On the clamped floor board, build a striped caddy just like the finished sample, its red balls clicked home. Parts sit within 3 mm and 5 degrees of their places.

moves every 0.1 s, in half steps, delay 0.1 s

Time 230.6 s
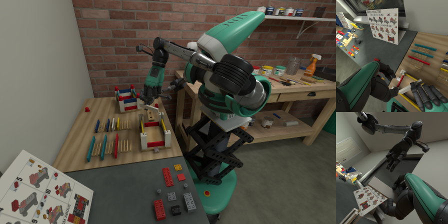C530 R470601428469539413503409458015t517525607i517566608m507545563r490543556l478542551e520621554 L480581419498595531529471591025t515473624i524433625m506433625r490460566l479461559e545536361

L497514508
hold
hold
hold
hold
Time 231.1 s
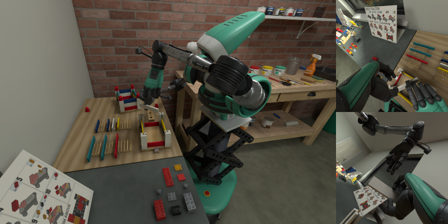C530 R470601428469539413503409458015t517525607i517566608m507545563r490543556l478542551e520621554 L479584421498595532529470591025t515473624i524433625m506433625r490460566l479461559e543537363

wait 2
L499518506498504502500
L496538512497506504500
L496550516497508504500
L495550517497508504500
L496542516497506504500
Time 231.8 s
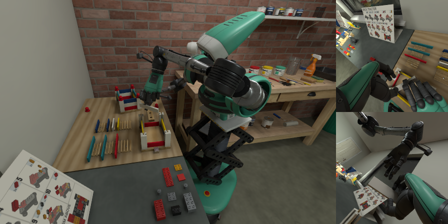C530 R470601428469539413503409458015t517525607i517566608m507545563r490543556l478542551e520621554 L479592423497595531534472590025t515473624i524433625m506433625r490460566l479461559e540540364

Rt499511495 L498534512
L498528510500502502500
L499524508e495502505
L501514504
hold
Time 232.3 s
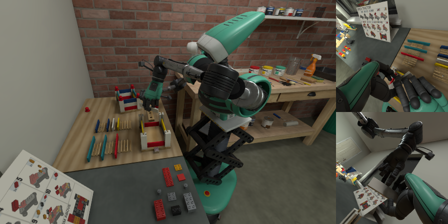C530 R470601428469539413503409458015t516526607i517566608m507545563r490543556l478542551e520621554 L478601426497595530536473589025t515473624i524433625m506433625r490460566l479461559e538542365

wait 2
L500500500t500499500i500502500m500502500
Lt500496500i500504500m500504500
Lm500504500
Li500504500m500504500
Lt500497500i500504500m500504500
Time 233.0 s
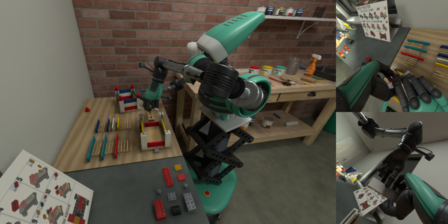C530 R470601428469539413503409458015t516526607i517566608m507545563r490543556l478542551e520621554 L478601426497595530536473589018t515470624i524436625m506437625r490460566l479461559e538542365

Li500504500m500504500
Lt500497500i500504500m500504500
Lt500497500i500504500m500504500
Lt500497500i500504500m500504500
Lt500497500i500505500m500505500
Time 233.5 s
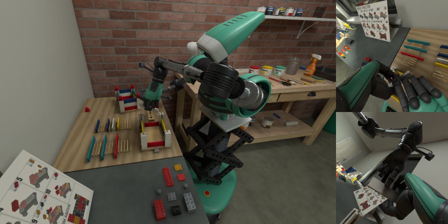C530 R470601428469539413503409458015t516526607i517566608m507545563r490543556l478542551e520621554 L478601426497595530536473589009t515466624i524442625m506442625r490460566l479461559e538542365

Lt500497500i500505500m500505500
Lt500501500i500501500m501500500
Lt500494498i499503498m500502498r500500499l500500499
Lt501487496i498505497m500504497r500500497l500500497
Lt502483494i498508497m499507496
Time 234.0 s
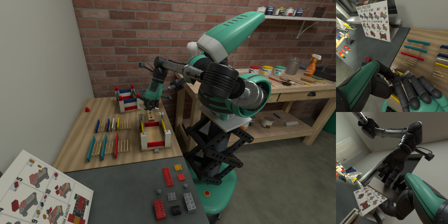C530 R470601428469539413503409458015t516526607i517566608m507545563r490543556l478542551e520621554 L478601426497595530536473589006t515466624i524444626m507445625r490460566l479461559e538542365

Lr500500497
Li498509497m499508496r500500497l501499498
Ll501499498
Lr500500497l501499498
Rt501511495i502488495 Lr500500497l500500498
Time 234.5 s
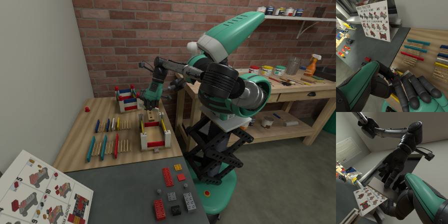C530 R470601428469539413503409458015t516526607i517566608m507545563r490543556l478542551e520621554 L478601426497595530536473589003t515463624i524445625m506445625r490460562l479460555e538542365

hold
Lt501486495r500499497l500500498
hold
hold
Rt500506498i501493498 Lr500499499l500499499
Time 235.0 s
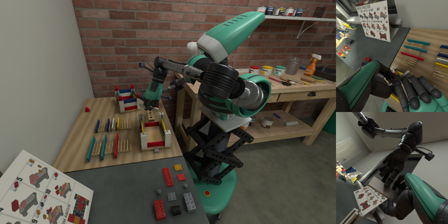C530 R470601428469539413503409458015t516526607i517566608m507545563r490543556l478542551e520621554 L478601426497595530536473589003t515463624i524445625m506445625r490459558l479460552e538542365

Rt499500500i500499500
Rt500499500i500501500
Rt500498500i500502500 Lr499499499l500499499
Rt500497500i500503500
Rt500496500i500503500
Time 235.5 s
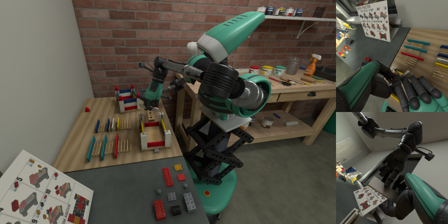C530 R470601428469539413503409458017t516524607i517567609m507545563r490543556l478542551e520621554 L478601426497595530536473589003t515463624i524445625m506446625r490458556l478458551e538542365

Rt499492500i499509499m500499504r500498503l500499501
Rt499495499m500500506r500499503l501498505
Rt500497499m500500506r500498507l500499504
Rm500500506l501499503
Rm500499505r500500504l500500502
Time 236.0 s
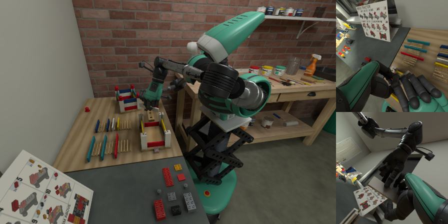C530 R470601428469539413503409458028t515517606i516576608m507545569r490541561l478540555e520621554 L478601426497595530536473589003t515463624i523445625m506446625r490458556l478458551e538542365

Rr500500502
Rm500499502r500500502l500500502
hold
R506494513l500500502
R513482534r500499501
R520472556l501500501
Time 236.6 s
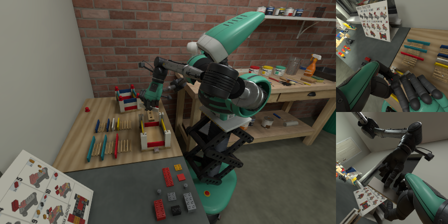C530 R471601429469539413503409458027t516517606i516577608m507543574r490541565l478540558e521621555 L478601426497595530536473589003t515463624i523445625m506446625r490458556l478458551e538542365

R525464573
R526466571l501499501
R520474554
R511482532
R504492515
